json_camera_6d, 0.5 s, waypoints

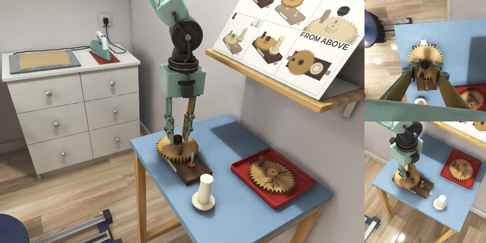R -13 43 873, -7 84 53, 95 -11 30, 40. Camera 594, 6 -84 -53
{"arm": {"position": [-0.013, 0.043, 0.873], "rotation": [-0.310, -0.525, 0.792, 0.948, -0.114, 0.296], "gripper": 0.040}}

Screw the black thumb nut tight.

{"arm": {"position": [-0.013, 0.042, 0.873], "rotation": [-0.853, -0.325, 0.409, 0.518, -0.427, 0.741], "gripper": 0.040}}
